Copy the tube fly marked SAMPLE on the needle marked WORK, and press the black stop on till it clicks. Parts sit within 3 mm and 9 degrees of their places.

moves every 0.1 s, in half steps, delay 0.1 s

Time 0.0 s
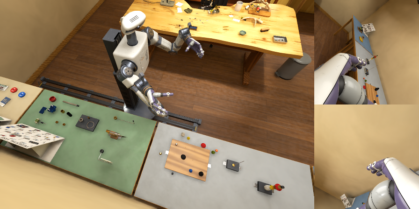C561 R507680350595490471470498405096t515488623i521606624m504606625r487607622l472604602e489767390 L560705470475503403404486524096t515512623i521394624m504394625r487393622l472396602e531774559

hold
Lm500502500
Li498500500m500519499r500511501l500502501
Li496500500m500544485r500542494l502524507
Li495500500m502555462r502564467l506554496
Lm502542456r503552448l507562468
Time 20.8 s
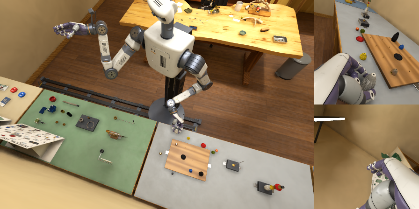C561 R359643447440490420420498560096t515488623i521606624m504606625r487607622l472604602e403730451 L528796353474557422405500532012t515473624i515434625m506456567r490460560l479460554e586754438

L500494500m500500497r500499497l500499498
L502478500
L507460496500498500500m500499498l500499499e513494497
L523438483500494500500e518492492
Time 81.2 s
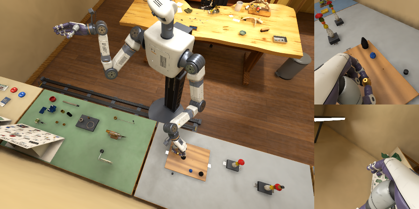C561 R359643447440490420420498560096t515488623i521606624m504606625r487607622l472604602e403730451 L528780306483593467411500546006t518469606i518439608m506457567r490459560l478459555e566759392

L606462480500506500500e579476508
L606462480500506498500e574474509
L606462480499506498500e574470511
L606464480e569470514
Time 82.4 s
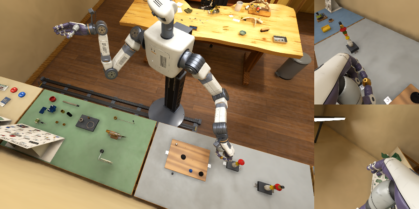C561 R359643447440489420420498560096t515488623i521606624m504606625r487607622l472604602e403730451 L593757294479593469417500556006t518469606i518439608m506457567r490459560l478459555e605742399

L608468480499506498500
L604482481499504498500
L595496483498504500500e521476499
L574508486t499499500m500500501
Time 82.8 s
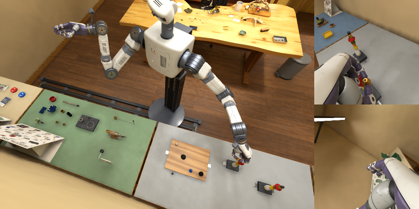C561 R359643447440490420420498560096t515488623i521606624m504606625r487607622l472604602e402730451 L614752291478593470420500560006t518469606i518439608m506457567r490459560l478459555e610737399

L548512492500502500500
L522508495
hold
L500500500
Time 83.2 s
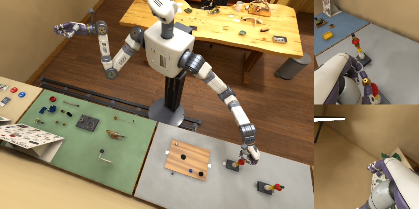C561 R359643447440490420420498560096t515488623i521606624m504606625r487607622l472604602e403730451 L623754289477593470421500561006t518469607i518439608m506457568r490459560l478459555e612734398

hold
hold
L500506500
L500512498
L500514498
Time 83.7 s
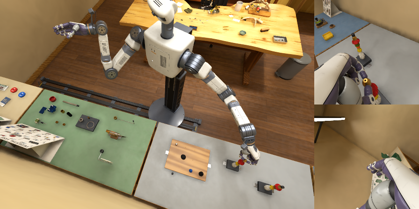C561 R359643447440490420420498560096t515488623i521606624m504606625r487607622l472604602e403730451 L623754289477593470421500561006t518469607i518439608m506457568r490459560l478459555e612734399

L500512500
hold
L500502500
hold
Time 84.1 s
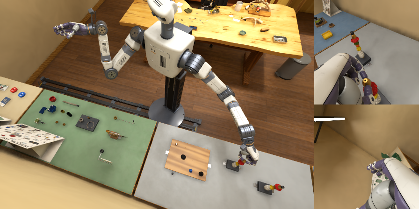C561 R359643447440490420420498560096t515488623i521606624m504606625r487607622l472604602e403730451 L623756289477593470421500561006t518469607i518439608m506457568r490459560l478459555e612735399

hold
L500514500
L500528500
L500532500
L500524500t500499499i500502499
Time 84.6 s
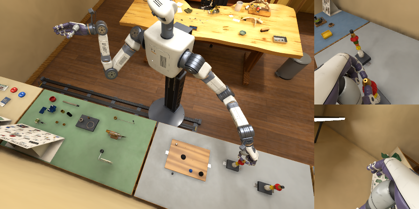C561 R359643447440490420420498560096t515488623i521606624m504606625r487607622l472604602e403730451 L623759289477593470421500561006t518469607i518439608m506457568r490459560l478459555e611736399

L500512500t500500499i500501500
Lt500501500i500499500
Lt500504501i500497500
Lt499506501i499495500
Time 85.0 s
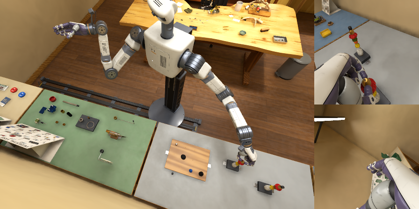C561 R359643447440490420420498560096t515488623i521606624m504606625r487607622l472604602e403730451 L623762289477593470421500561007t518470606i518439608m506457568r490459560l478459555e610737400

Lt499507501i499492499m500500503r500500502l500500502
Lt499503499i499494499m500500504r500501503l500502503
Lt500500499m500500505r500502503
Lr500501503l501501503
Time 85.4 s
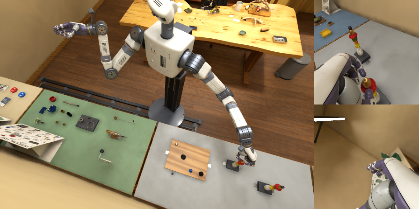C561 R359643447440490420420498560096t515488623i521606624m504606625r487607622l472604602e403730451 L623762289477593470421500561017t517476607i517431608m506457571r490459562l478460556e610737400

hold
Lm500500501
Li500501500r500499501
hold
Lr500500501
L498492500
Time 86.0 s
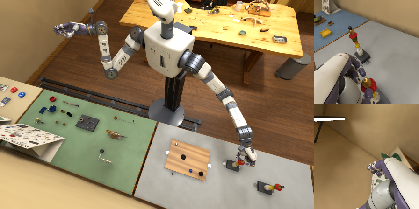C561 R359643447440490420420498560096t515488623i521606624m504606625r487607622l472604602e403730451 L623762289477593470421500561016t517475606i517431607m506457574r490460565l479461559e610737400

L498476500
L484460498500498500500
L457450497502496499500
L427464494502496499500t500499500i500501500e500492477
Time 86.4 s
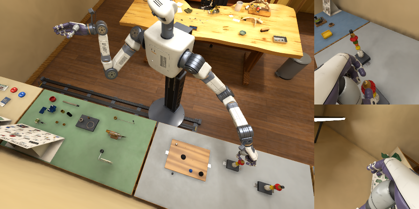C561 R359643447440489421420498560096t515488623i521606624m504606625r487607622l472604602e403730451 L619755289478593470420500560016t517475606i517431607m506457574r490460566l479461559e611736398

L405492492502496499500t500496499i500504499m500500497r500499498l500500498
L395520491504494499500t500499500i500501500m500499500r500499500l500500501
L390530492504494499500t500497499i500503499m500500498r500500498l500500499
L391532490502494499500t500500501i500499501m500500502r500500501l500500501
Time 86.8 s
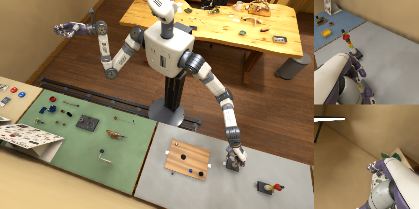C561 R359643447440490421420498560096t515488623i521606624m504606625r487607622l472604602e403730451 L602756287480594471418500557013t517473606i517433607m506456573r490459565l479461559e608737394

L391532490502494499500
L390532492504494499500e461514457
L390532492505494497500
L393532491503494497500
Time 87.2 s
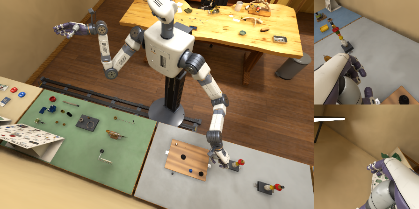C561 R359643447440490421420498560096t515488623i521606624m504606625r487607622l472604602e403730451 L580762285482595473415500553013t517473607i517433608m506457574r490459566l478461559e601740386

L391532490502494499500
L391532490502494499500
L391532490504494499500
L390532492504494499500
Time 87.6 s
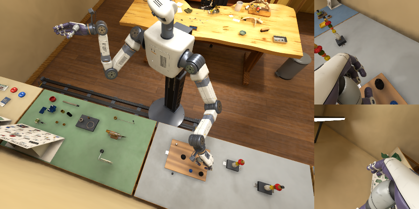C561 R359643447440490421420498560096t515488623i521606624m504606625r487607622l472604602e402730451 L558769283485595474413500549013t517473607i517433608m506457574r490459566l478461559e589744378

L388532492
L390532492502496499500e415510470
L393532491502494499500e410504471
L391532490502492499500e404502471
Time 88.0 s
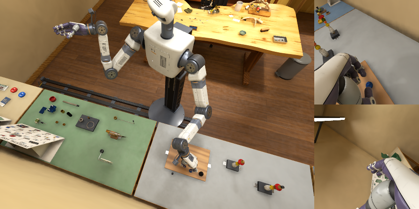C561 R359643447440490421420498560096t515488623i521606624m504606625r487607622l472604602e402730451 L536775281487596475411500546013t517473607i517433608m506457574r490459566l478461559e571748371

L391532490502494499500e401498476
L403538492502494499500e408494480
L422552490502494499500
L453558492502496499500
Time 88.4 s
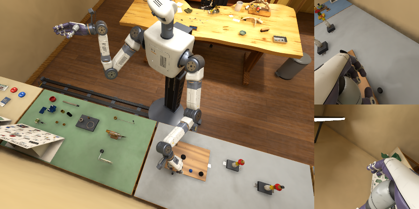C561 R358643447440490421420498560096t515488623i521606624m504606625r487607622l472604602e403730451 L516783279490597477409500542013t517473607i517433608m506457574r490459566l478461559e552747366

L485548494502498500500
L503532497502498500500
hold
hold
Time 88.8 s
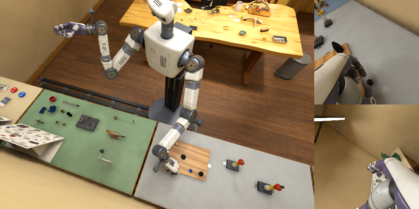C561 R359643447440490420420498560096t515488623i521606624m504606625r487607622l472604602e403730451 L512792278491597478408500540013t517473607i517433608m506457574r490459566l478461559e545747365

L500500500
hold
L502502499
L511514497
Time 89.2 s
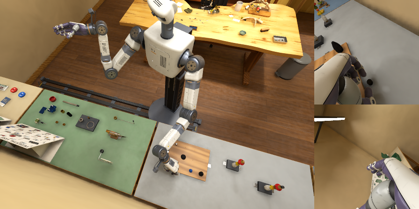C561 R358643447440490420420498560096t515488623i521606624m504606625r487607622l472604602e403730451 L512792278490597478408500540013t517473607i517433608m506457574r490459566l478461559e545747365

L518528494
L520542493
L516544494
L509538496498500500500
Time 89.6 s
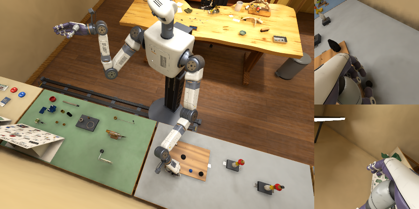C561 R359643447440490420420498560096t515488623i521606624m504606625r487607622l472604602e403730451 L515798277490597478408500540013t517473607i517433608m506457574r490459566l478461559e545747365

L502526499
L500514500
hold
hold
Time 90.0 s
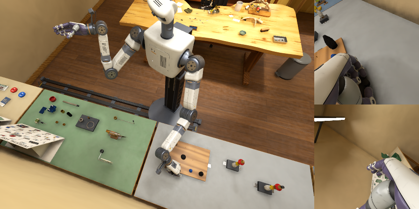C561 R359643447440490420420498560096t515488623i521606624m504606625r487607622l472604602e403730451 L516802277491597477408500540013t517473607i517433608m506457574r490459566l478461559e545748366

Lt500495500i500505500
hold
Li501505500
Lt501498500i501505500
Li501505500
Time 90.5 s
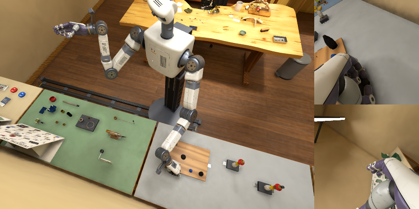C561 R359643447440490420420498560096t515488623i521606624m504606625r487607622l472604602e403730451 L516802277491597477408500540006t517468607i518438608m506457574r490459566l478461559e545748366

Lt500499500i500505500
Li500501500
Lt500499498i500502498m500500499
Lt501497497i501504497m500500497r500500497l501500497
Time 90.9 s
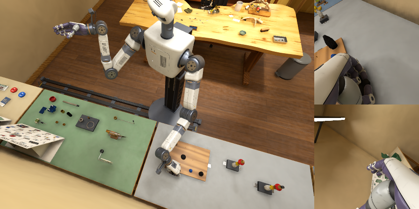C561 R359643447440490420420498560096t515488623i521606624m504606625r487607622l472604602e403730451 L516802277491597477408500540004t517468607i518441608m506457574r490459566l478461559e545748366

hold
Lt501496499i501505499m500500497r500500497
Lt500497499m500500497r500500497l501499497
Lm500500497
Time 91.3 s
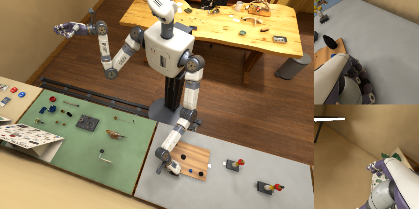C561 R359643447440490420420498560096t515488623i521606624m504606625r487607622l472604602e403730451 L516802277491597477408500540002t518467606i519442608m506456571r490460563l479461557e545748366

Li501504498m500500497r500500497
Lm500500497r500500497l500500498
hold
L500490500i500505497m500500497r500499497l500500498
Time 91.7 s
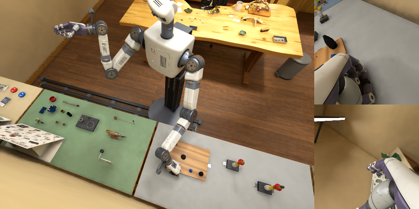C561 R359643447440490420420498560096t515488623i521606624m504606625r487607622l472604602e403730451 L516802277491597477408500540002t518466606i519442608m507456567r490460559l479460554e545748366

L502474500
L514452502500498500500
L534432503500496500500m500499498r500499499l500499499
L561426505500494500500e556498498
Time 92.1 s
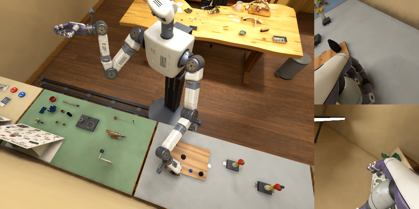C561 R358643447440490420420498560096t515488623i521606624m504606625r487607622l472604602e403730451 L518796277491597477408500539002t518466606i518442608m507456565r490459557l479460552e547748366

L584436509502492500500e572498502
L600448511502490500500r499499499l500499499
L609452511500490500500
L609454511500490500500
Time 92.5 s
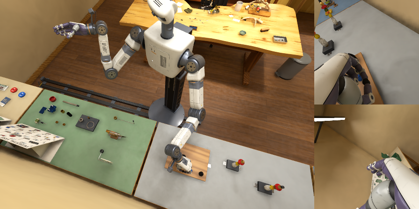C561 R359643447440490420420498560096t515488623i521606624m504606625r487607622l472604602e403730451 L535783279492597477406500534002t518466606i518442608m507455563r490458556l478459551e559748367

L608454513500490500500
L606454513500488500500
L609454511500488498500e569482512
L607454511500490498500e569478512
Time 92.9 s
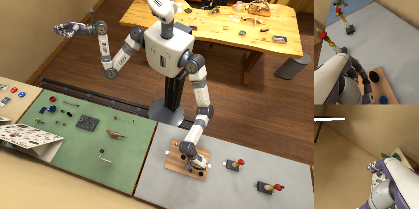C561 R359643447440489420420498560096t515488623i521606624m504606625r487607622l472604602e403730451 L557774282493597476404500527002t518466606i518442608m507455563r490457556l478458551e574746370

L609454511500490500500
L609454511502490500500
L609454511502490500500
L607454511500490498500
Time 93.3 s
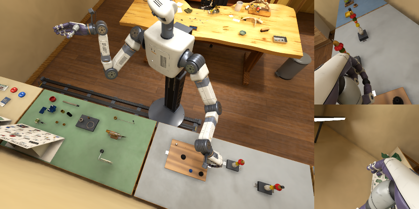C561 R359643447440489420420498560096t515488623i521606624m504606625r487607622l472604602e403730451 L579764284495597476402500520002t518466606i518442608m507455563r490457556l478458551e587742374

L606454513500490498500
L606456513500488500500
L609456511500488500500e546474514
L607466511500490500500e542476515
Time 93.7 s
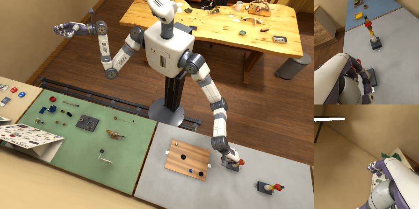C561 R359643447440490420420498560096t515488623i521606624m504606625r487607622l472604602e403730451 L600755287496597476401499513002t518466606i518442608m507455563r490457556l478458551e597738377

L605482510500492498500e534482519
L586500510500492498500e522490518
L562508508
L536510505
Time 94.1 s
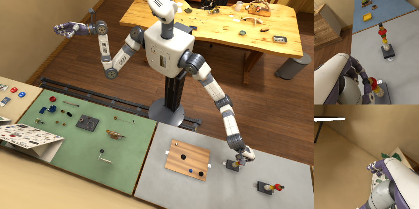C561 R359643447440490420420498560096t515488623i521606624m504606625r487607622l472604602e402730451 L620752289498597476400500507002t518466606i518442608m507455563r490457556l478458551e604734380

L514506502500498500500
hold
hold
hold
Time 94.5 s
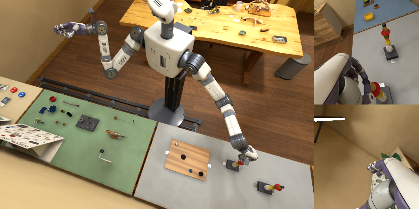C561 R359643447440490420420498560096t515488623i521606624m504606625r487607622l472604602e402730451 L623753289498597476400500506002t518466606i518442608m507455563r490457556l478458551e604734381

L500506500
L499512498
L499516498
L500514500
L500508500
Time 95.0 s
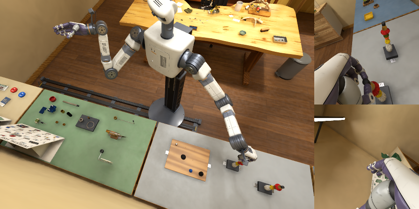C561 R359643447440490420420498560096t515488623i521606624m504606625r487607622l472604602e403730451 L623755289498597476400500506002t518466606i518442608m507455563r490457556l478458551e604735381

hold
hold
Lt499498499
hold
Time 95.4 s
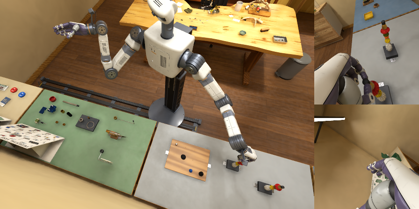C561 R359643447440490420420498560096t515488623i521606624m504606625r487607622l472604602e402730451 L623756289498597476400500506002t518466606i518442608m507455563r490457556l478458551e604735382

L500502500t500496499i502507496
L500504500
L500506500t500498499i500504498
Lt500500499i499500500
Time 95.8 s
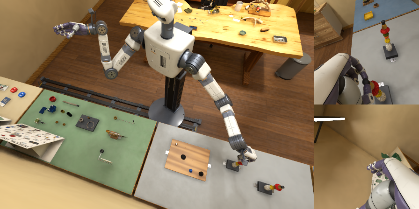C561 R359643447440490420420498560096t515488623i521606624m504606625r487607622l472604602e402730451 L623756289498597476400500506002t517466606i519442608m507455563r490457556l478458551e604735382

Lt500502500i499497500
Lt500505501i499496500
Lt500505502i499496500
Lt500503500i499496500m500500501r500500501l500500501
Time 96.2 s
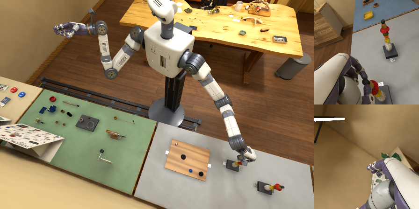C561 R359643447440490420420498560096t515488623i521606624m504606625r487607622l472604602e402730451 L623757289498597476400500506006t517468606i518440608m507455563r490457556l478458551e604735382

Lt500500499m500501505r500500503l500502504
Lm500502507r500501504l501503504
L500492500m500501507r500502507l500501504
L500478500m500500506r500501504l501500502
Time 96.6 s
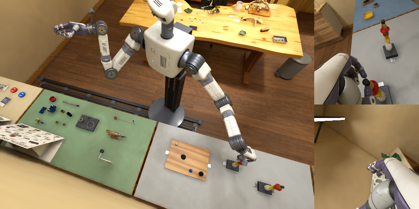C561 R359643447440490420420498560096t515488623i521606624m504606625r487607622l472604602e402730451 L623757289498597476400500506010t517471606i518436608m507457567r490458559l478460554e604735382

L500472498t501495500i501505500m500499505r500501506l501500505
hold
Lt500496500i501505500
L500500500t500498500i501505500
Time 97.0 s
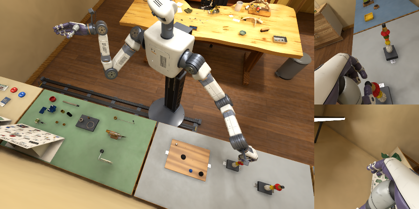C561 R359643447440490420420498560096t515488623i521606624m504606625r487607622l472604602e402730451 L623753289498597476400500506005t518467606i518439608m507456574r490460565l479461559e604734381

Li500505500
Lt500503500i500505500
Lt500504500i500505499
Lt500500499i500501499
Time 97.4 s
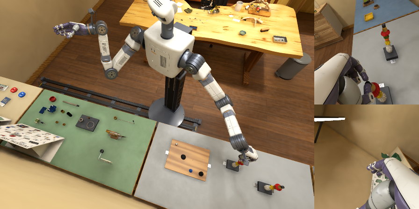C561 R359643447440490420420498560096t515488623i521606624m504606625r487607622l472604602e402730451 L623753289498597476400500506000t518466606i519445608m507456574r490460566l479461560e604734381

Lt500495499i500502498m500500498r500500498l500500499
Lt500496500i500502500m499500500r501500500l500501500
Lt500496501r501500500
Lt500496501m500500501r500500501l500500501
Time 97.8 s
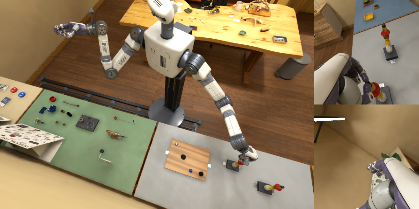C561 R359643447440490420420498560096t515488623i521606624m504606625r487607622l472604602e402730451 L623753289498597476400500506000t518464606i519447607m506456573r490460565l479461559e604734381

hold
Lt500496500i500501500
L500502500t500495500
L500506500t500498499i500502499r500500499l501500499
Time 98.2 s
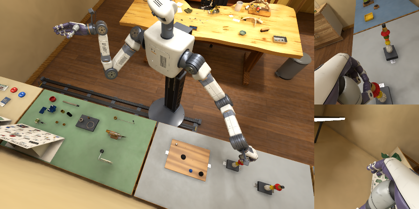C561 R359643447440490420420498560096t515488623i521606624m504606625r487607622l472604602e402730451 L623753289498597476400500506000t518461607i519448608m507456574r490460566l478461560e604734381

L500512500t500498498i501504498m500500498r500500497l501500498
L500518500m500500497l501500497
L500526500m500500497r500500497
L500532498t501496499i501505498m500500497r500500497l500500498
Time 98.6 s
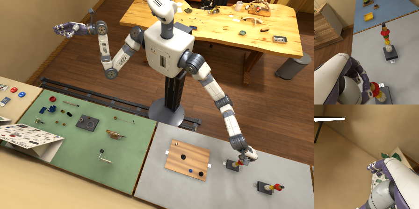C561 R358643447440489420420498560096t515488623i521606624m504606625r487607622l472604602e403730451 L623754289499597475400500506000t518460605i519449608m507456572r490460564l479461558e604735381

L499536498502500500500t501494498i501506497m500500497r500500497l500500498
L499534498m500500497r500500497l500500498
Lm500500497r500500497l501499498
Lt500494499m500500497l501499498
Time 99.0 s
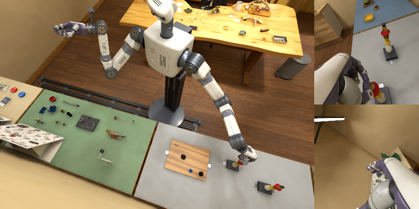C561 R358643448440489421420498560096t515488623i521606624m504606625r487607622l472604602e403730451 L623755289499597474400501506000t518460604i520448606m507456569r490460561l479461555e603735381

Lm500500497r500499497l501499498
Li500508498m500500497l500500498
L500520498t500493498i500508497l500499498
L500508498m500499498r499499499e506496501
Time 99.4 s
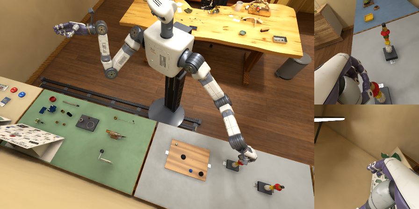C561 R358643448440489421420498560096t515488623i521606624m504606625r487607622l472604602e403730451 L623755289499597474400501506000t518460604i520448606m507456565r490459558l479460553e603735381

L500500498l500499499
L500494500
L500494500t500497499i496502498m500500502r500500501l500500501
Lt500505500i495493500m500501507r500501506l501502505
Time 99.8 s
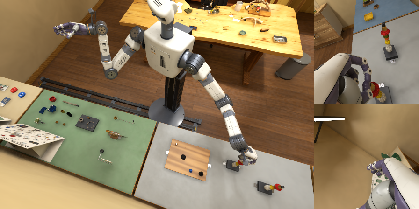C561 R359643447440490420420498560096t515488623i521606624m504606625r487607622l472604602e402730451 L623754289499597476400500506000t518459605i524451607m507455563r490459557l479459551e604734381

Lt500511501i495487500m500500508r500501505
Li498487501l500501506
Lt500507501i498491501m500500505r500500502
L500500500r500500502l500500502
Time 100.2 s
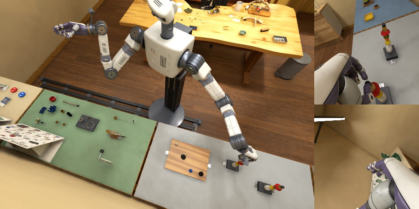C561 R358643447440490420420498560096t515488623i521606624m504606625r487607622l472604602e402730451 L623754289499597476400500506007t517469606i518438608m507455571r490460562l479461557e604734381

Lr500500502l500500501
Lr500500502
L500510502r500500502
L500520502r500500502l501500501
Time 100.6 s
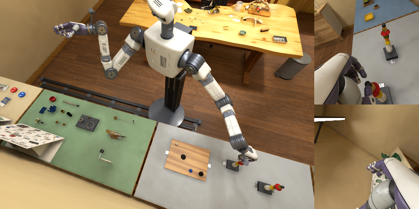C561 R359643447440490420420498560096t515488623i521606624m504606625r487607622l472604602e402730451 L623754289499597476400500506009t518470606i517435608m507456574r490460565l478461559e604734381

L500520502
L501514502
hold
L500504500
